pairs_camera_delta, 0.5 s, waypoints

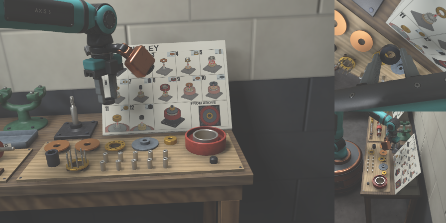R -179 -44 927, 5 93 36, 61 -32 73, 38. Camera 418, -5 -93 -36

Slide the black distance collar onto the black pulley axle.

position x=-137 y=-28 z=+69 rotation rx=+0.4 ry=+6.4 rz=+2.7 grip=-10
